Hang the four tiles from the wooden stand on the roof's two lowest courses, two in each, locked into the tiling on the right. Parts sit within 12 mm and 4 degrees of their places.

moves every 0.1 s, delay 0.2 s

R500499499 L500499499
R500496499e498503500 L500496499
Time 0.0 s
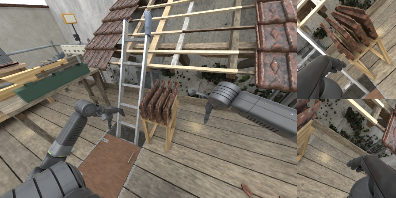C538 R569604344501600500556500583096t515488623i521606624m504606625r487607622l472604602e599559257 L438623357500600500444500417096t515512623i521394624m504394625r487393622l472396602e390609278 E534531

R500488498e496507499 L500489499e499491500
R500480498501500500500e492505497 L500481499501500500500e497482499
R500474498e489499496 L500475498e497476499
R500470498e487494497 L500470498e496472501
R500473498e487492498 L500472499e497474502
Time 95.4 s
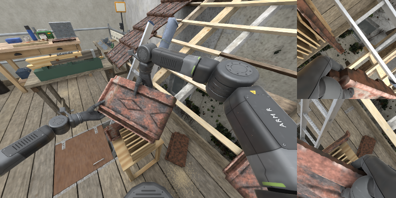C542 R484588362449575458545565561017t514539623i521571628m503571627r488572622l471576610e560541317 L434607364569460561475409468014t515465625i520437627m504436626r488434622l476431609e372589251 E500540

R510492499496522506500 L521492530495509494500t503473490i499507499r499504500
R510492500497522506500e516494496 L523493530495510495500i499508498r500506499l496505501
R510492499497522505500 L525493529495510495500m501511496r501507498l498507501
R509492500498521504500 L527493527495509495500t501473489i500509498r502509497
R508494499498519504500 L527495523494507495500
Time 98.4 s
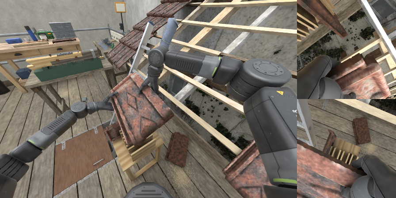C542 R490587362427568488562572530017t515539623i521572628m503571627r487572622l471575610e575539314 L453604376571455554458411482030t515476625i521431625m504430625r488430622l471424609e384598272 E500540

L513499476496491497500
L513499476496491498500
L511498480497493498500
L508498488498496499500m500501500l500500501
Ll501500501
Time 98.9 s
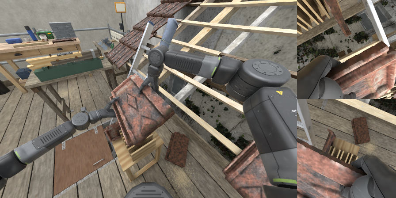C542 R491587362428568487563572530017t516540623i521573628m503571627r487571622l472573610e575539314 L457605365560455566457412478031t515476625i521429626m504430625r488430622l471425609e378594263 E500540

Ll501500501
Li500503500m501502500l501500500
Lt501492500i500506500m500507500r500505500l497507499
Lt502480497i501506501m500507501l496511500
Lt502479496i502506501l497509500
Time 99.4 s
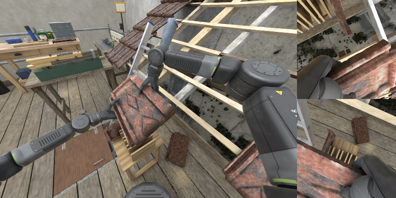C542 R491587361428568487563572530017t516540623i521573628m503571627r487571622l471573610e575539314 L458605363559454566457412478031t515476625i521429626m504430626r488430622l473425610e377592262 E500540

Lt503479494i502506500m500506499r499506499l500505500
Lt503477492i501507500m500507498r499507498
Lt503476490i500508499r500509497
Li499509499r501510496
Rr501497499 Lt502478490i499510498m500509497r501511496l501502500
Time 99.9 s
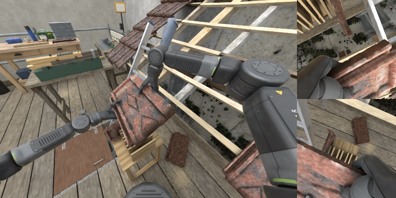C542 R490587361428568487563572530018t516540623i521573628m503571627r487571622l471573610e575539314 L458605363559455567458412478014t517460623i524430628m504431628r487433622l470434610e376591263 E500540

Rr502496499
Rr502494498
Rr502491497
Rr501489497
Rr500488497
hold
R506492502502506505500 L503491503500502501500
R510489500505509509500 L504482509503506505500
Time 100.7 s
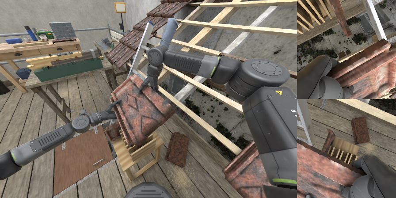C542 R490587361428568487563572529018t516540623i521573628m503571627r488571622l471573610e574539314 L458605363559455567458412478014t518460623i524430628m503432627r487433622l470434610e376591263 E500540

R514487499506512513500 L506474513506509509500
R516487498506512515500 L509469514506509511500e500484519
R515489499506512516500 L509468514506509512500e500480520
R513490499506511516500 L508467513506509512500e501479519
R512490499505509517500 L508467512505508513500
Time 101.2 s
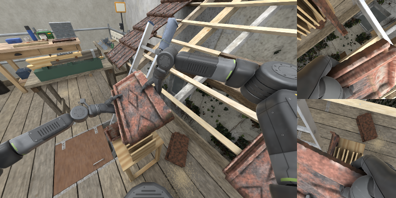C542 R494584360418558501556578528017t516540623i521573628m503571627r487571622l471572610e585539311 L460596367573460555469408474013t518459623i524430628m503431627r487433622l470434610e376586268 E500540

R512492499504508517500 L509468510504507514500
R511493501503508518500 L511467509504506515500
R511493501503507518500 L511467508504506515500
R510494501503505519500e520518489 L512467508503505515500
R509495502502504519500e518518489 L512468507503504515500
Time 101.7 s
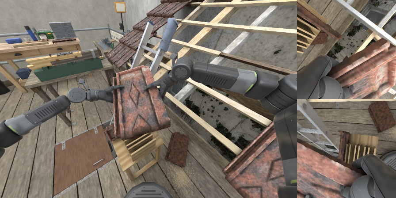C542 R498581360407534516537588530017t516540623i521573628m503571627r487571622l471573610e600546305 L463584372588477541490406468013t518459623i524429628m503431627r487433622l470434610e377576278 E500540

R506495502501503515500e511514493 L510473505502503512500
R504493502500502509500e504505497 L507481503501502506500
R501496500e499502501
Re499500501
L502493500500500499500
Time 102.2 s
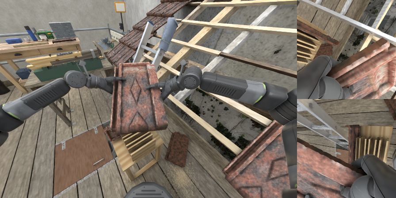C542 R500580361403514520520592532017t516540623i521573628m503571627r487571622l471573610e608553300 L467575375593494536508407464013t518459622i524429628m503431627r487433622l470434610e380567285 E500540

hold
R502495500 L504493499
hold
B500500495
B500500487
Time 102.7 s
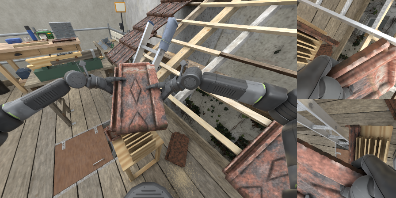C542 R500580361403514520520592533017t516540623i521573628m503571627r487571622l471573610e608553300 L467575374593494536508407464013t518459622i524429628m503431627r487433622l470434610e380567285 E500540

B500500477
B499499468
B499499459
B499499451
B499499443
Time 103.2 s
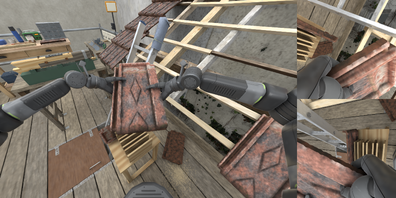C542 R500580361403514520520593532017t516540623i521573628m503571627r487571622l471573610e607553301 L466576374593494536508407464013t518459622i524429628m503431627r487433622l470434610e379567282 E500540

B498499437
B498499430
R500493497499501502500 B498499425
B498499421
B498498419
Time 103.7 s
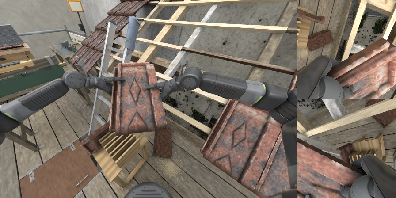C542 R499580360403514520520592533017t516540623i521573628m503571627r487571622l471573610e605552302 L465575373593494536508407464013t518459622i524429628m503431627r487433622l470434610e377567279 E500540

B498498417
B498498416
B498499416
B498499419
B498499422
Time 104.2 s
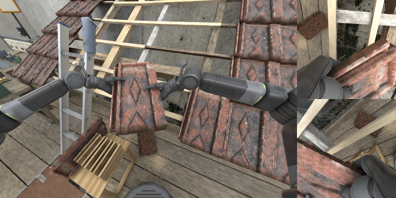C542 R499580360403513520520592533017t516540623i521573628m503571627r487571622l471573610e604552302 L465575373593494536508407464013t518459623i524429628m503431627r487433622l470434610e376567279 E500540

B498499424
B498499430
B498499435
R501495500499501502500 B498499442
B498499449
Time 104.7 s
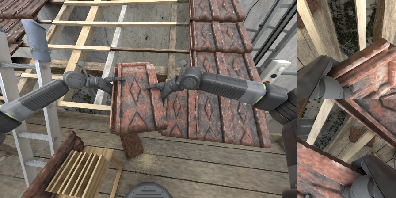C542 R499580360403514520520592533017t516540623i521573628m503571627r487571622l471573610e605553302 L466575374593494536508407464013t518459623i524429628m503431627r487433622l470434610e378567281 E500540

B499499457
B500499466
B501500476
B501500486
hold
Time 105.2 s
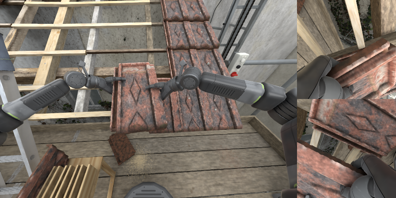C542 R499580361403513521520592533017t516540623i521573628m503571627r487571622l471573610e604553302 L465575375593494536508407464013t518459623i524429628m503431627r487433622l470434610e377567284 E500540

hold
hold
hold
hold
R497497500501500499500 L496500501500500500500
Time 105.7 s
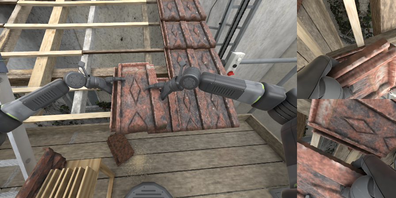C542 R499580361403513521520592533017t516540623i521573628m503571627r487571622l471573610e605553301 L465575375593494536508407464013t518459623i524429628m503431627r487433622l470434610e378567285 E500540

R482506504503500500500 L482507505503501500500
R465517508504501501500 L465515509505501500500
R454525512505502502500 L454520513506502500500
R453525512505501502500 L453520514506502500500
R456525511505500501500e463533517 L456519514506502500500
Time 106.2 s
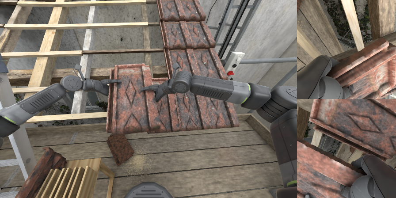C542 R490586363403514521521590539016t516541623i521573628m503571627r487571622l471573610e600554305 L456580377593493535509409459013t518459622i524429628m503431627r487433622l469434610e376570282 E500540

R458525511505500501500e462546512 L458519512506501500500
R459525511505500501500e460552507 L458519512506501499500
R458526511504500501500e457552502 L457520512505501499500
R463527513503499500500e457546498 L461521515504501499500
R471529515502498499500e463530497 L469522517504500499500
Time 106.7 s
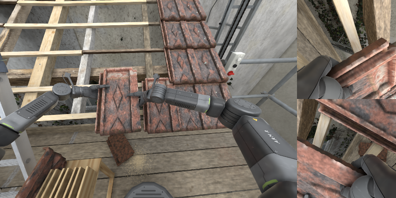C542 R468600370403510522520585549016t516541623i521573628m503571627r487571622l470573610e581573312 L434592383594489532508415447013t517459622i523429628m503431627r486433622l469434610e375578276 E500540

R483529519500496498500e471511501 L481524520
R492529521498494497500e477499503 L489524522501498498500
R499525520497495497500e481497503 L496521522
R501522517497496498500e482500502 L498518519499499498500
R501520511496497498500e485503500 L499515515497500498500
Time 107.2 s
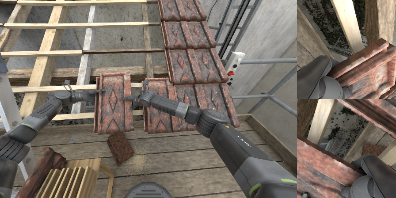C542 R456616380402512518520582554016t516541622i521573628m503571627r488571622l470573611e563587312 L423608393593486533508419442013t517458622i523429628m503431627r486433622l469434610e383587282 E500540

R502517508496498499500e487503500 L499511511496500498500
R501514505495499499500e488503499 L498508509496500498500
R502513504e489503499 L498507507496500498500
R502509500e494503499 L499503504
Re498500501 L499496502
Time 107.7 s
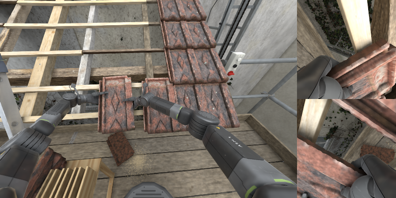C542 R456626386402513516520583552016t516541622i521573628m503571627r488571622l470573611e555588311 L422618399593486534507416445014t516459622i523429628m503430627r486432622l469433610e393590291 E500540

Rr500497499 Lr502504499
Rr500495499 Lr503506499
R502500497r500493498 Lr504509498
R501505497496499500500t502513495i500494499m500494498r500496499l501496500 L499494501r503511497
Rt500499500i500499500m500499500r500499500l500499500 L499494501498500499500r501512496
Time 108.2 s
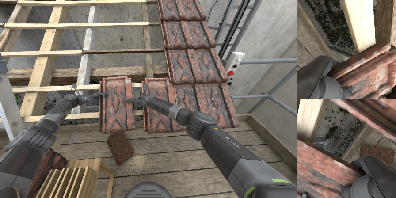C542 R456627387402513516520583552016t515541622i521572628m503571627r488572622l470574611e553589311 L422619400593485534507416446014t515460623i523430628m503431627r488432622l469433610e396590294 E500540

Ri500501500m500501500r500501500l500501500 Lr499512496
Rt500500499i500502500m500502500r500502500l499502500
Rt500501500i500503500m500503500r500503500l499503500
R502502499499499499500t500500499i500504500m500503500r500503500
R508500501499500495500t500490501i499506498m500506499r500507500l500506500e506491504
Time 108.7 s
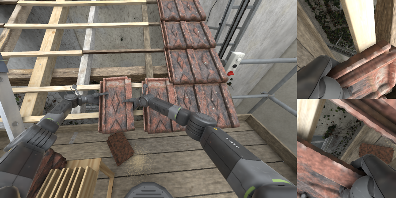C542 R456628387402513515519584550022t515536623i521573628m503573627r487573622l470576610e552590311 L422619400593485533506416445014t515460623i523430628m503431627r488432622l469433610e397590295 E500540

R519498504499502489500t500479501i500507498m500509499r500512499l500513499e512482508
R526494504498504484500t500476500i500504498m500506498r500509499l502515497
R525491502498506483500t500481499i500501499m501501499r500503500l502507498
R521488498499507483500t500492499m501498499r500498500l502500500
R520487496500509483500t500502501i500499500r500496500l501496501 L500493502
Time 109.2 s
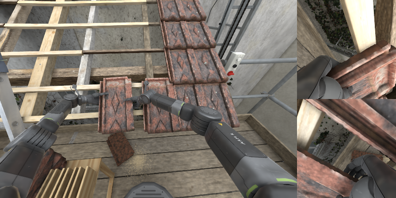C542 R464627388406529519535581547053t515514624i521581626m503582626r487585621l471591609e556584314 L422619400593486533507416445014t515460623i523430628m503431627r488432622l469433610e397590295 E500540

R517482492500508486500t500506501i500499500r500496500l500498500 L505494501
R514475486500506490500m500499500r500497500l500496500 L515496499497501499500
R513469478500503494500l500496500e520477503 L525498497497502499500
R515466470r500499500l500495500e527477501 L533499496497503500500
R518466466499500499500l500496500 L535499497
